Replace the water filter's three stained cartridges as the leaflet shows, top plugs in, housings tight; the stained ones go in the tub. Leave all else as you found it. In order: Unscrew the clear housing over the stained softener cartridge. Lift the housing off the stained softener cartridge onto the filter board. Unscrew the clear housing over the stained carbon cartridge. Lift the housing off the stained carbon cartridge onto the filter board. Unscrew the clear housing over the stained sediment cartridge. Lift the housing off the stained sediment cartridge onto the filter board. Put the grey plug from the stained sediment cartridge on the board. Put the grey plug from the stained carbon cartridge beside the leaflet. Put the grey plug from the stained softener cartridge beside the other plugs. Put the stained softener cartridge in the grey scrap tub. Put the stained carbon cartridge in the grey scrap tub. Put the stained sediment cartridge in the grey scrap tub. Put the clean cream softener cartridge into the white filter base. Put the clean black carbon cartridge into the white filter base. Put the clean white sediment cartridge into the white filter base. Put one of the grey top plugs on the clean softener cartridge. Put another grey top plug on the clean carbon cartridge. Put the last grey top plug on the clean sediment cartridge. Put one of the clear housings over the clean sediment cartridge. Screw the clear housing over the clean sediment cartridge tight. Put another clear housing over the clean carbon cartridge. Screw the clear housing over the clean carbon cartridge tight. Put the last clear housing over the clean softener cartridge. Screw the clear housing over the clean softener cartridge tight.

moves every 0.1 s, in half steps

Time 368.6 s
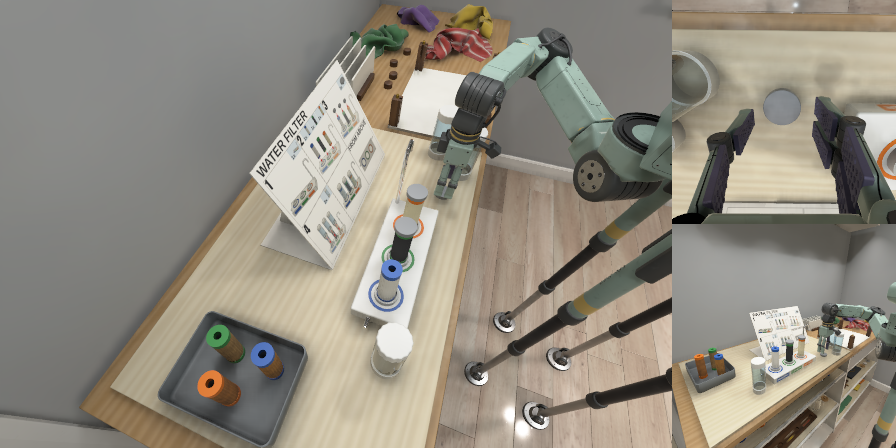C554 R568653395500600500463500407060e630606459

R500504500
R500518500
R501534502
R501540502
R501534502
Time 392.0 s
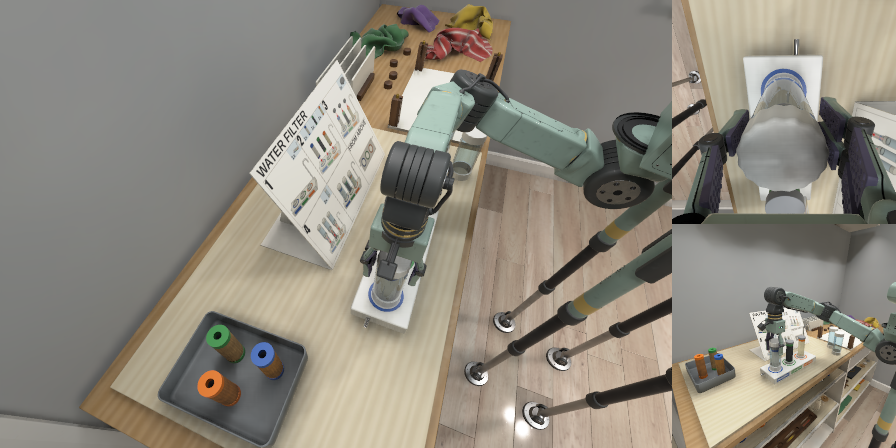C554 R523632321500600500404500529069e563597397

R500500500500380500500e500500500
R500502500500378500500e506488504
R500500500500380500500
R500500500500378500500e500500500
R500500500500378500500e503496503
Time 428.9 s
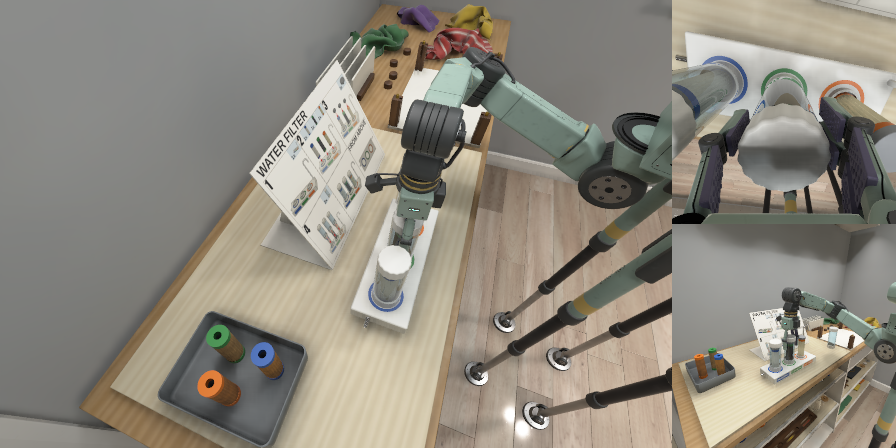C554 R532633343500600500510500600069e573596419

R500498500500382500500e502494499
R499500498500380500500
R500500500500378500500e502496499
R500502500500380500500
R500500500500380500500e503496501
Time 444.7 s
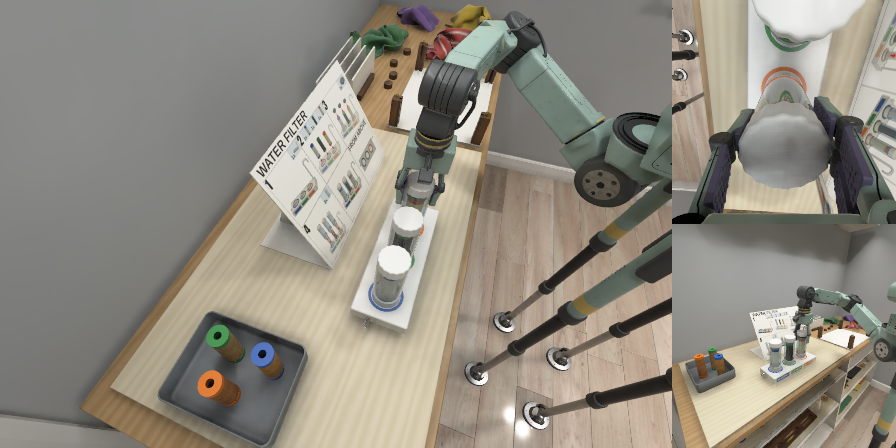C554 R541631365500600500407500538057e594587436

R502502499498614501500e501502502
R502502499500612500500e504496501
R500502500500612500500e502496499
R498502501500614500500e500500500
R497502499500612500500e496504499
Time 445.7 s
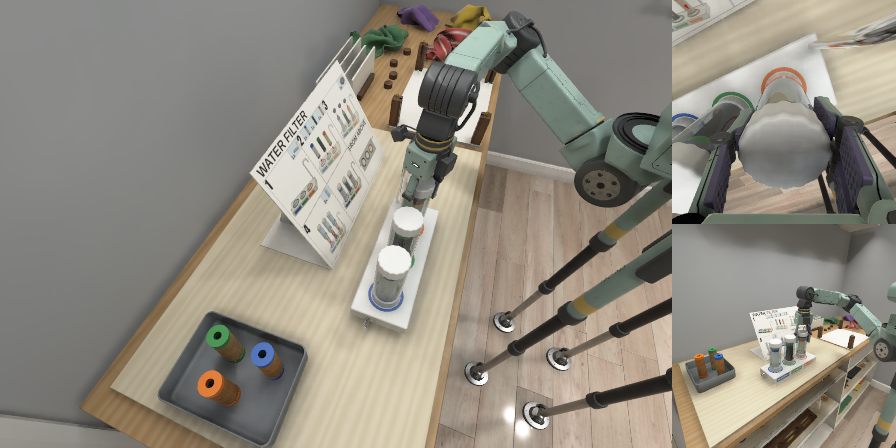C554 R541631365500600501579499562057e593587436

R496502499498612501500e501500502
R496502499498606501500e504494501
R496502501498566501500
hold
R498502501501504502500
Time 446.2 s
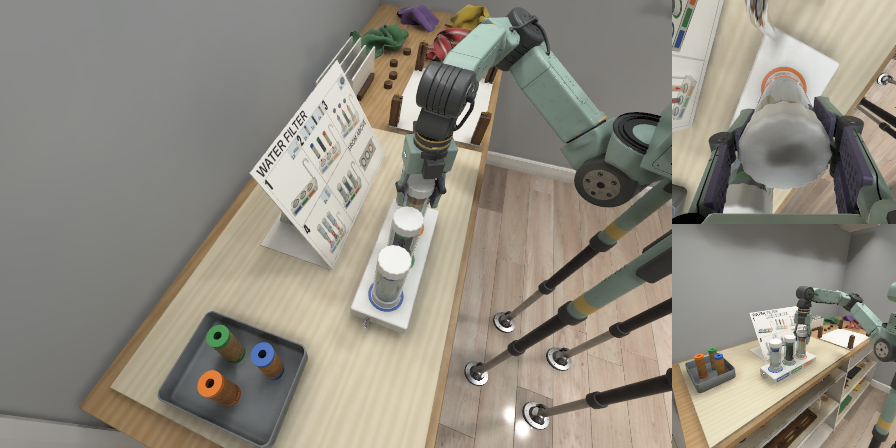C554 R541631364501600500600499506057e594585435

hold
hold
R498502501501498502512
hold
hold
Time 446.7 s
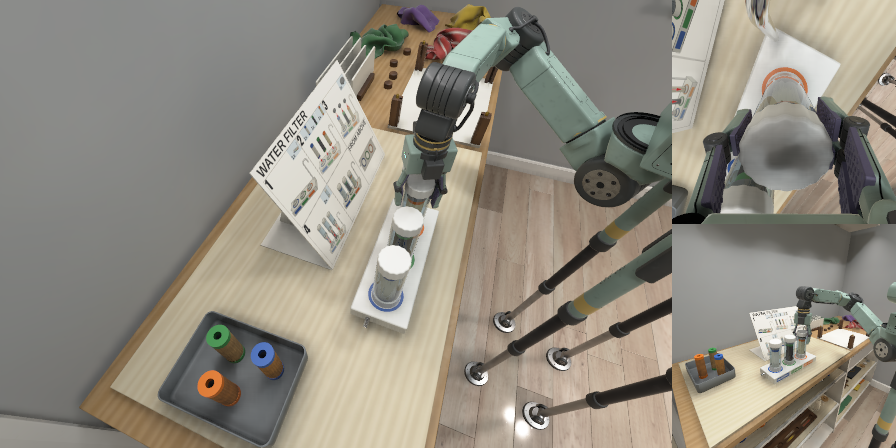C554 R540632365500600500600500506067e594585435

R500500500500500500500
R500498500500492500500
R500500500500450500500
R500500500500406500500
R500500500500382500500e472554506
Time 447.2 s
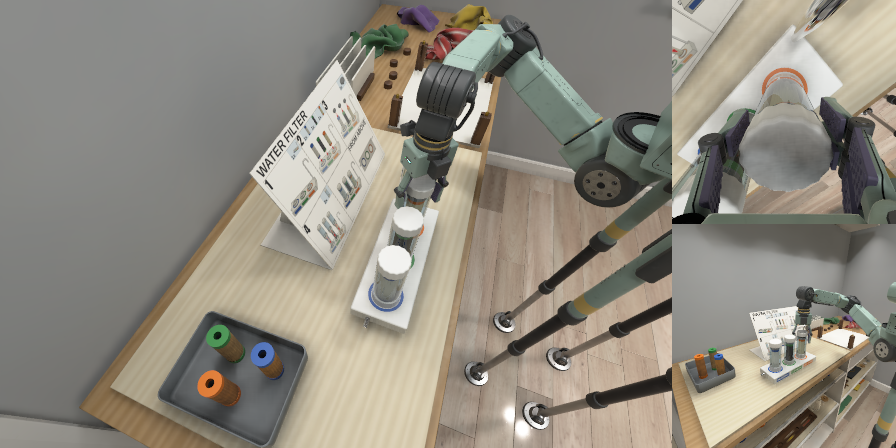C554 R540632365500600500587500550069e592589436

R500500500500378500500
R500500500500380500500e487524500
R500500500500380500500e496504499
R500500500500378500500e500498500
R500500500500380500500e502496499
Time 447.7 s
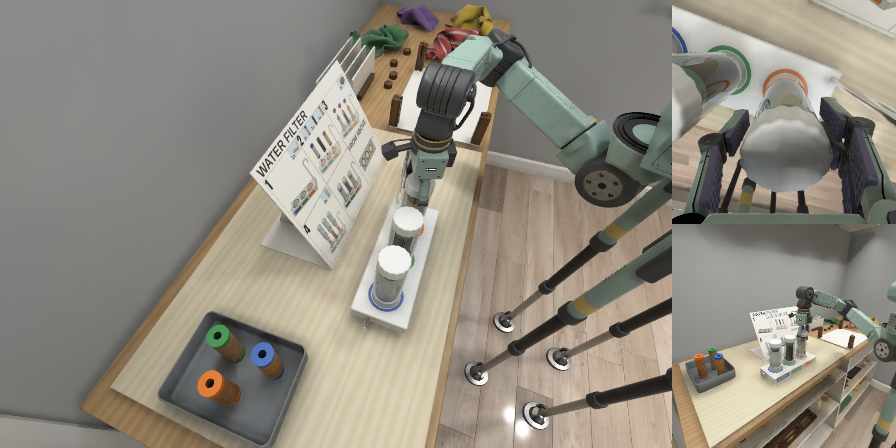C554 R540632365501600500494500600069e589596437

R500500500500380500500e500502500
R500500500500378500500e502496499
R500500500500380500500e498504501
R501500502500380500500e503498501
R500500500500378500500e503496501
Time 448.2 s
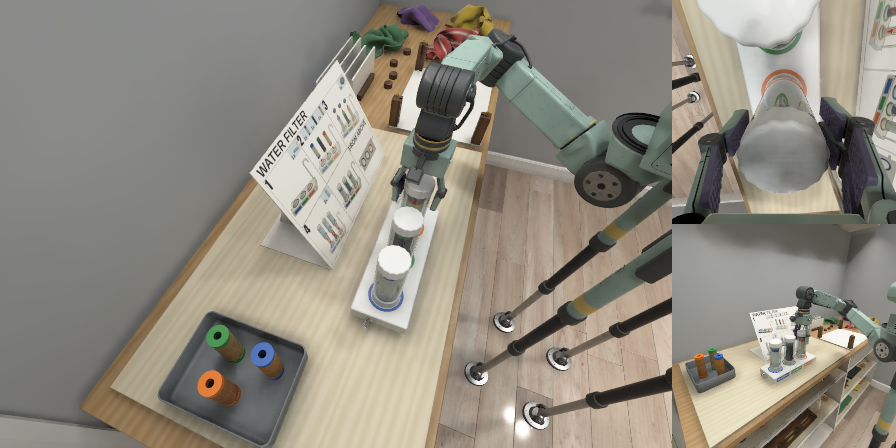C554 R540632365500600500408500538069e589596436

R500500500500380500500e500500500
R500500500500380500500e503498501
R499500503500380500500e501504502
R501498502500380500500e503498501
R500500500500378500500e500500500
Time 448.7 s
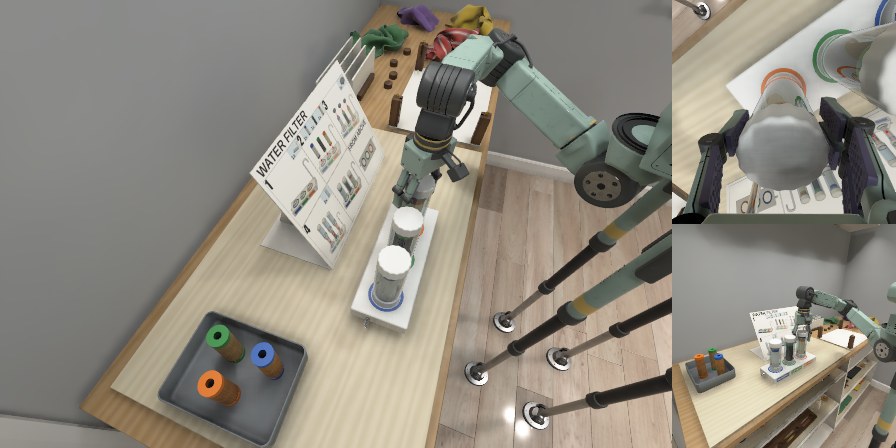C554 R540631365500600500424500435069e589595437

R500500500500380500500e500498500
R500500500500376500500e503496501
R500500500500376500500e498504501
R500500500500388500478e502496499
R498500501500432500500e508484499
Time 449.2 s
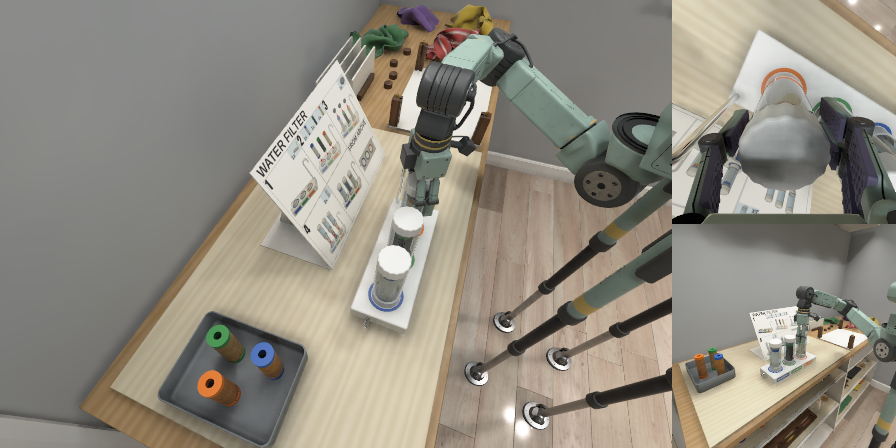C554 R540631365500600500520500402068e589595437

R500500500500474500500
hold
R500500500500500500500
hold
hold
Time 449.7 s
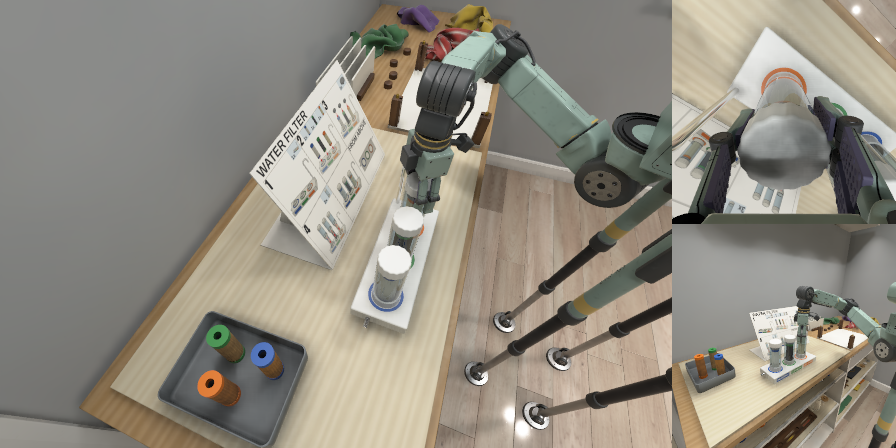C554 R540631365500600500524500403057e590594437

hold
R500500500500508500500
R500500500500550500500
R500502500500594500500
R500502500500616500500e520466497
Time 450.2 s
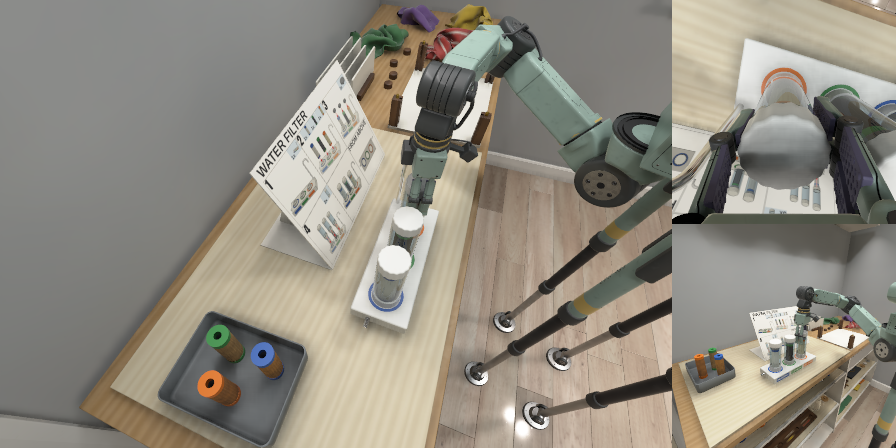C554 R540631365500600500479500402057e592590436

R500502500500618500500e512480498
R500502500500622500500e502496499
R500502500500622500500e500500500
R499502498500620500500e500500500
R499502498500622500500e498502501
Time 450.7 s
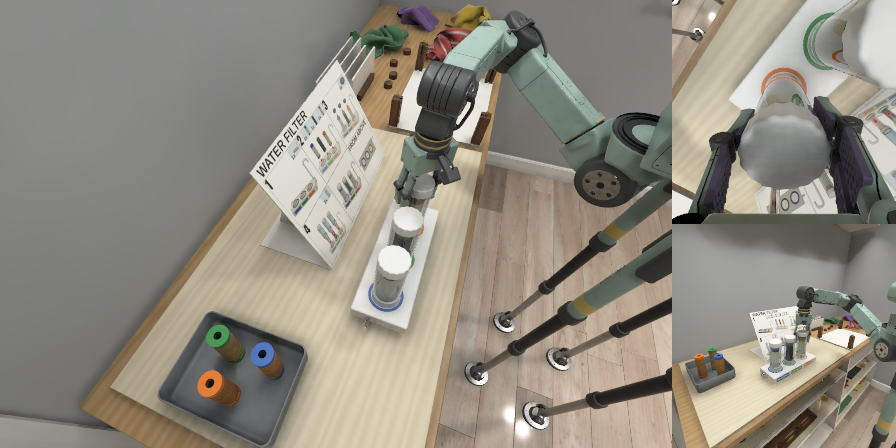C554 R541632365500600500403500476057e594587436

R497502499500620500500e500500500
R497502499500620500500e497502499
R497502499500622500500e497502499
R497502499500622500500e500500500
R497502499500620500500e496506499
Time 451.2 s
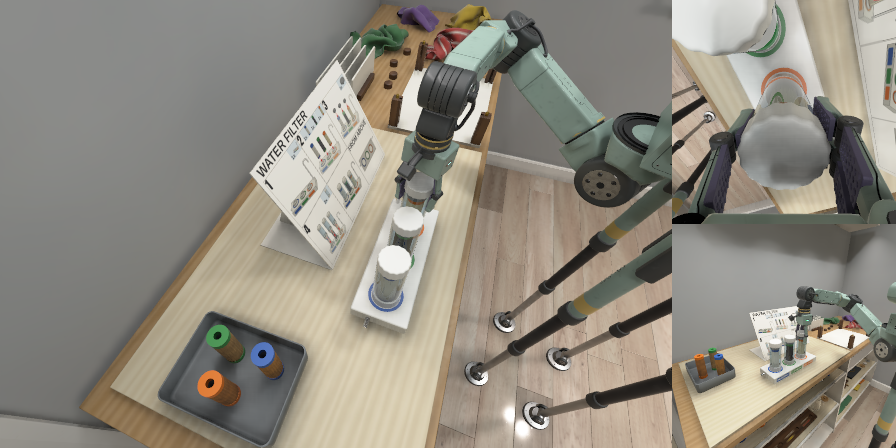C554 R541632365500600500435500576057e594587436

R496502499500620500500e498502501
R496502499500624500500e500498500
R496502499500622500500e500498500
R496502499500620500500e502498499
R496502501500620500500e498504501
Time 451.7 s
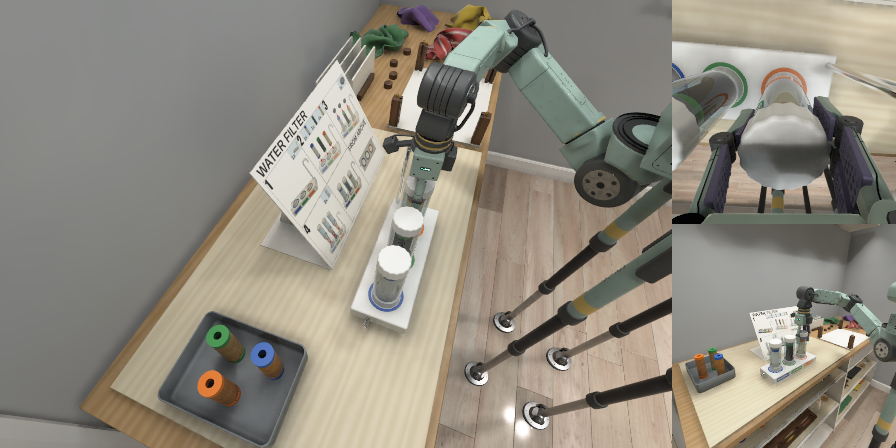C554 R541632365500600500540500592057e594587436

R496502501500620500500e499504503
R496502501500622500500e503498501
R496502501500620500500e499506503
R496502501500612500500e504496501
R497502503500572500500
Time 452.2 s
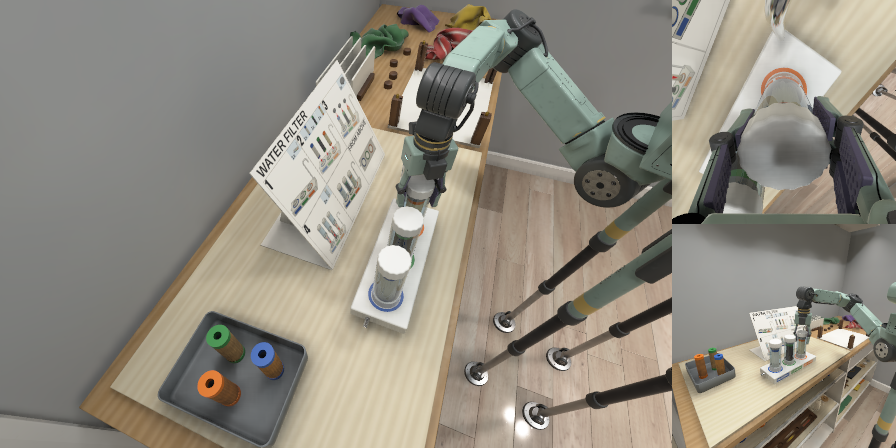C554 R541632365500600500599500511057e594586436

R497502503500526500500
hold
hold
R499502503500500500512
hold
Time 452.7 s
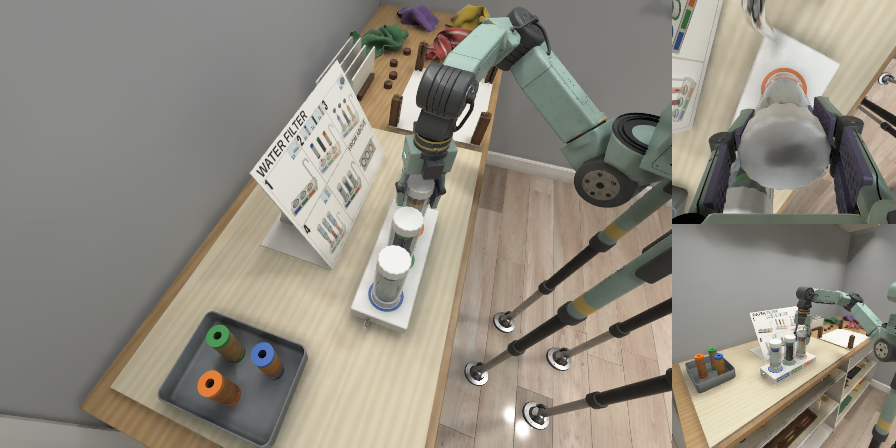C554 R541632365500600500600500505059e595585436

hold
hold
R500498500501490502500
R500500500500450500500
R500500500500406500500
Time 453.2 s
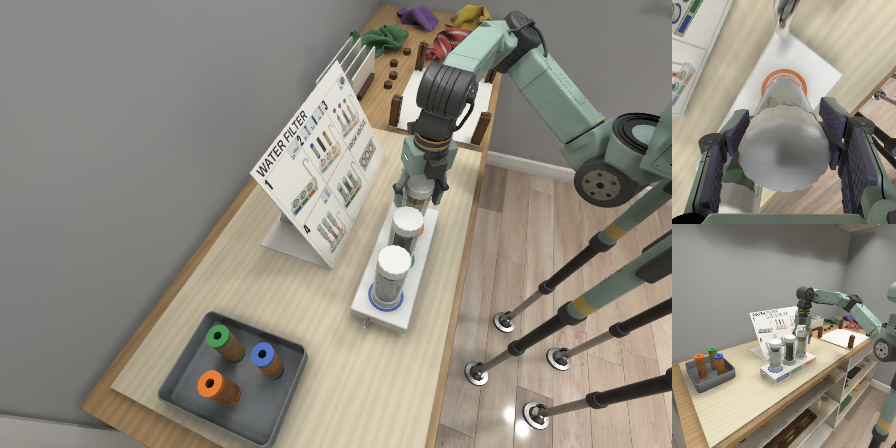C554 R540632365500600500596500529069e594587436

R498500501500386500500e470554506
R500500500500378500500
R499502498500380500500e487522500
R499502498500376500500e497504499
R500498500501380502500e502496499
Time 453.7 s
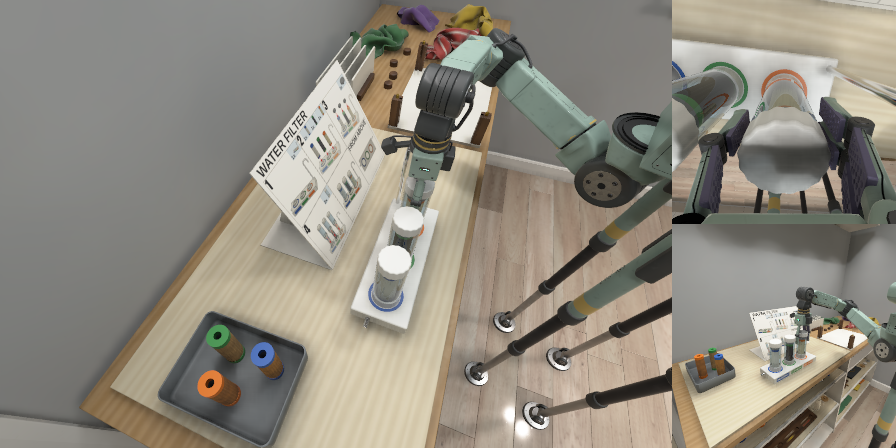C554 R540632365500600500516500599069e589596437

R500498500500378500500e502496499
R500500500500380500500e498502501
R500500500500380500500e500498500
R500500500500378500500e501502502
R500500500500378500500e502496499
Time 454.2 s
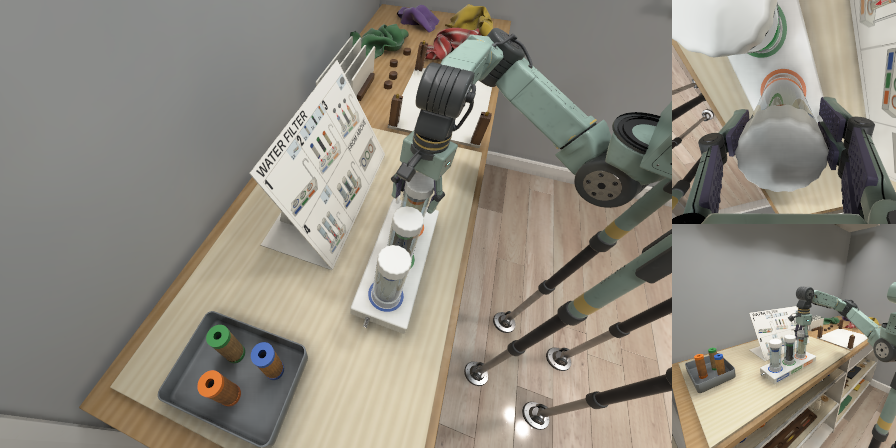C554 R540632365500600500419500559069e589596437

R500500500500378500500e502496499
R500500500500378500500e500500500
R500500500500380500500e503498501
R500500500500380500500e498506501
R500500500500378500500e497502499
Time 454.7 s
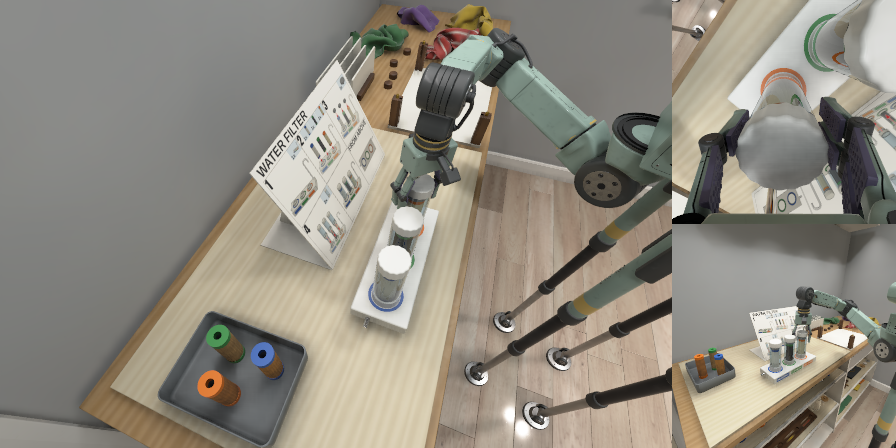C554 R540632365500600500412500452069e589596437

R500500500500378500500e496508501
R500500500501380502500e503496501
R500500500500380500500e503500503
R500500500500380500500e502496499
R500500500500386500479e500502500
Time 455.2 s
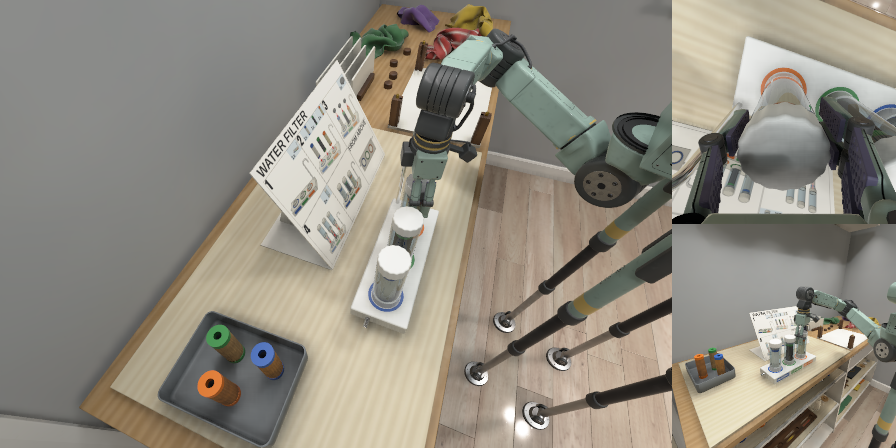C554 R540632365500600500503500400069e589596437

R500500500500428500500
R500500500500474500500
hold
hold
hold
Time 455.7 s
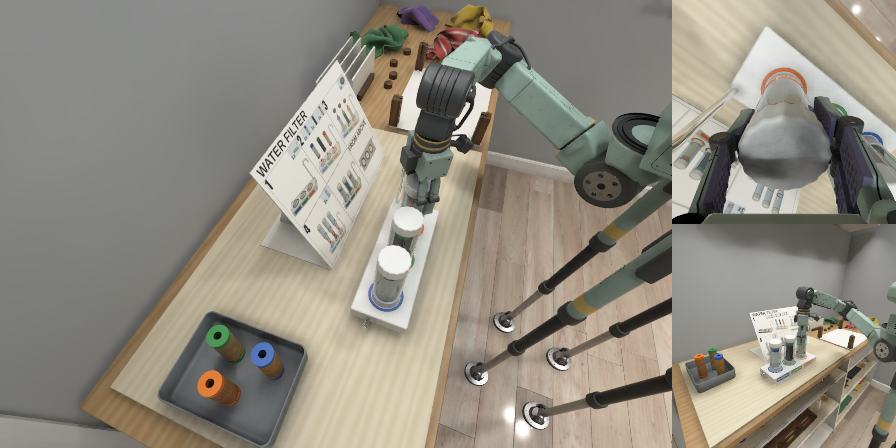C554 R540632365500600500525500403057e589597437

hold
hold
R500500500500508500500e507488502
R500500500500550500500
R500500500500594500500
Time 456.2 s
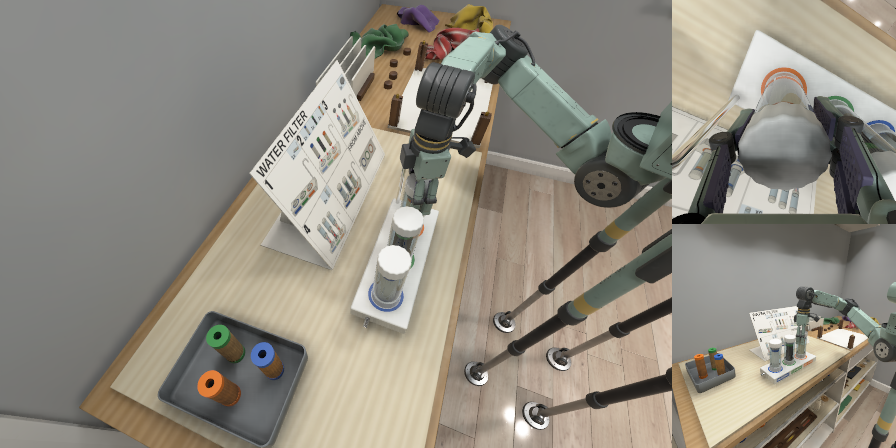C554 R540632365500600500499500400057e590594437

R500500500500616500500
R500500500500618500500e518468496
R500500500500622500500e508484497
R499500498500620500500e499498498
R499500498500622500500e497500499
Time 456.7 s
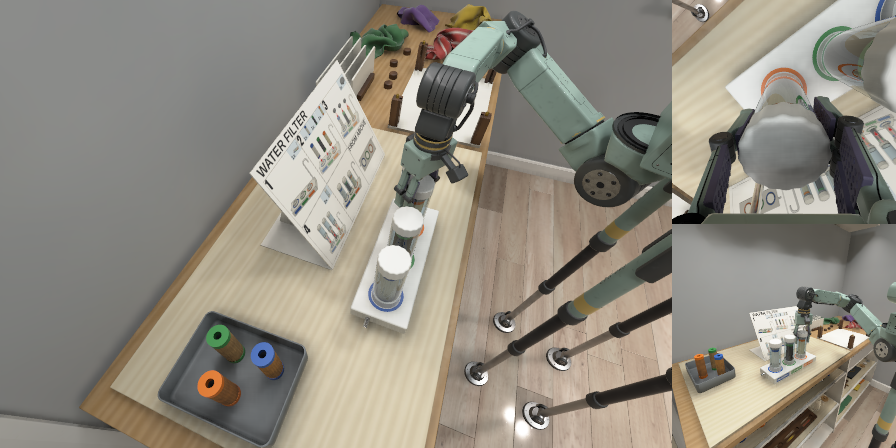C554 R540632365500600500411500455057e594587436

R499500498500622500500e499500498
R497500499500622500500e496506499
R497500499500620500500e497500499
R497500499500620500500e499496498
R497500499500620500500e499500498
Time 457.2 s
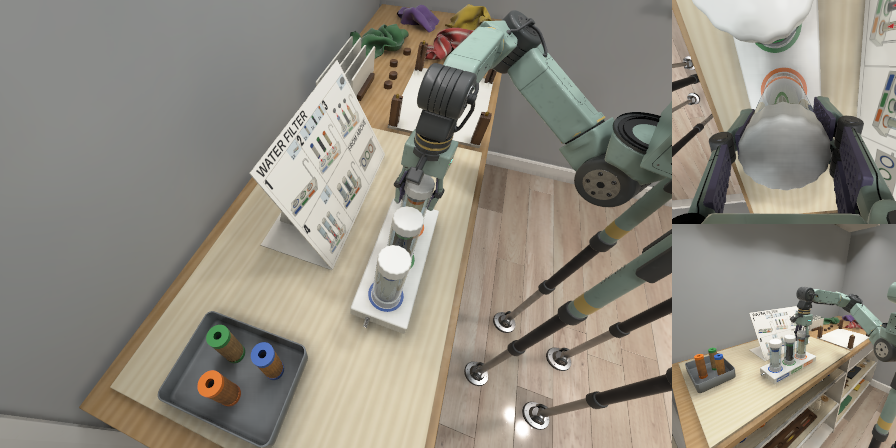C554 R541632365500600500420500560057e594587436

R496500499498624501500e499500498
R496500499498620501500e498504501
R496502499498622501500e498502501
R496502499498620501500e500500500
R496502499498620501500e496506501
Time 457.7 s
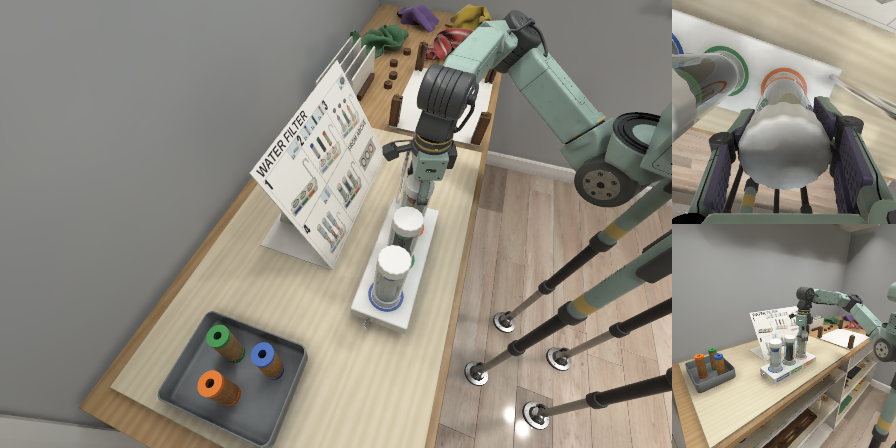C554 R541632365500600500519500598057e594587436

R496502501498622501500e501502502
R496502501498620501500e503500501
R496502501500620500500e497510503
R497502503501622502500e501504502
R497502503501614502500e499506503
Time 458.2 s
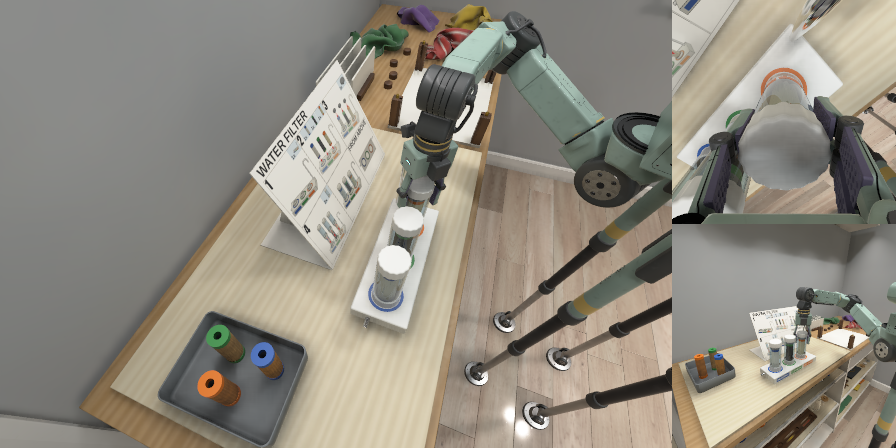C554 R541633365500600500596500527057e593587436

R497502503500574500500
hold
R499500503501504502500
hold
hold
R499500503501500502512
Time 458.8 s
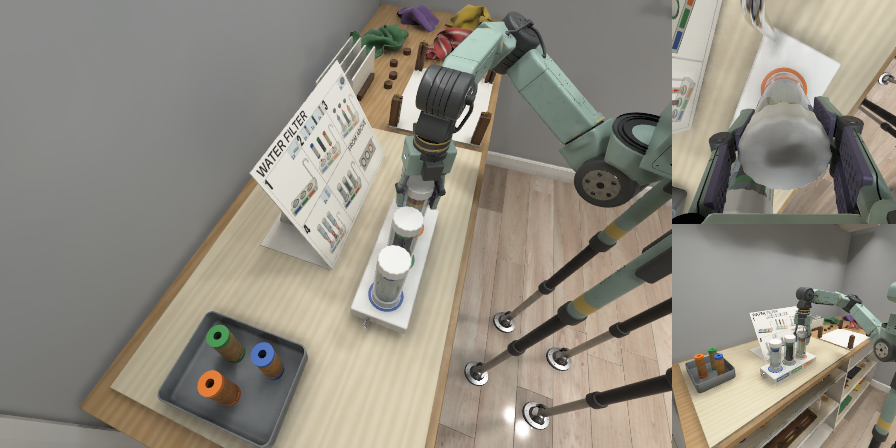C554 R541633365501600500600499506057e593587436

hold
hold
hold
R500500500500490500500
R500500500500450500500
